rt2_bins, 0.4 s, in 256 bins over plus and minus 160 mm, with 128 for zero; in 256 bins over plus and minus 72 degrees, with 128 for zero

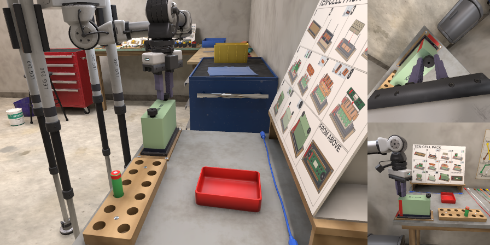R 674 46 126, 0 0 -100, -13 99 0, 24. Camera 1273 -373 327, -72 59 -37, 64 77 -3

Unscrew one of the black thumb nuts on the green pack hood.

0 128 128 128 128 128 159 206
